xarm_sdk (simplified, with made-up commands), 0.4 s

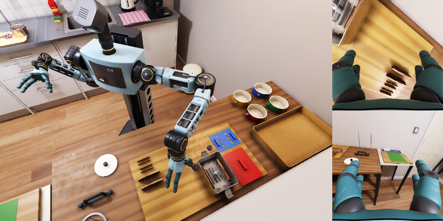R 306 -352 1091, 86 50 -14, 52 -83 19, 112, tips 19 -66 131, 19 66 131, -19 66 131, -19 -66 131. L 423 520 965, 19 19 -96, 96 -24 14, 112, tips 19 72 127, 19 -72 127, -19 -72 128, -19 72 128. Base. Camera 646 543 1706, -57 -22 -79, -36 93 -1
right.set_servo_cartesian([306.2, -352.0, 1091.4, 125.3, -76.3, 85.7])
right.set_gripper_position(850)
right.move_thumb(18.6, -65.8, 131.2)
right.move_index(18.6, 65.7, 131.2)
right.move_middle(-18.6, 65.7, 131.2)
right.move_ring(-18.6, -65.7, 131.2)
left.set_servo_cartesian([422.6, 519.7, 964.6, 171.6, -13.4, 78.1])
left.set_gripper_position(850)
left.move_thumb(18.7, 72.0, 127.5)
left.move_index(18.6, -72.4, 127.4)
left.move_middle(-18.6, -71.9, 128.2)
left.move_ring(-18.6, 71.5, 127.8)
base.move(0.0, 0.0, 0.0)

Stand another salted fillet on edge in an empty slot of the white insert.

right.set_servo_cartesian([306.6, -352.2, 1091.2, 125.3, -76.3, 85.7])
left.set_servo_cartesian([481.5, 429.5, 955.3, 177.4, -23.4, 50.0])
left.move_index(18.6, -72.1, 127.5)
left.move_middle(-18.6, -71.1, 128.7)
left.move_ring(-18.6, 71.6, 127.7)
base.move(-0.1, 0.0, 0.0)
